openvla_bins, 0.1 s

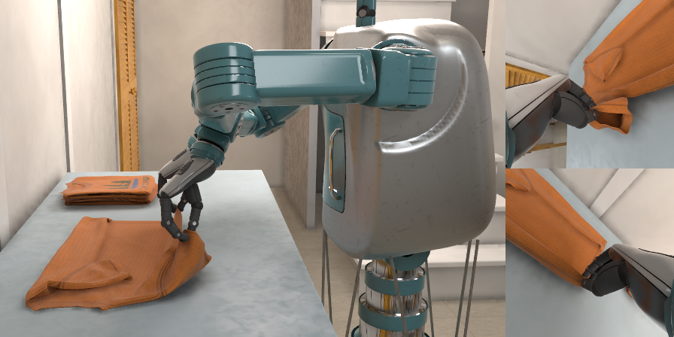R -173 88 1522, 5 97 22, -100 5 0, 0, tips 16 42 122, 21 56 125, 4 56 124. L -120 120 1202, 18 98 0, 86 -15 48, 0, tips 16 -42 122, 21 -56 124, 4 -56 124. Base. Camera 1247, 1 -98 -22

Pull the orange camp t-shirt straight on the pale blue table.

124 126 127 129 128 127 0 128 129 128 128 128 128 128 128 128 121 123 127 124 137 125 0 128 128 128 128 128 128 128 129 128 128 128 128
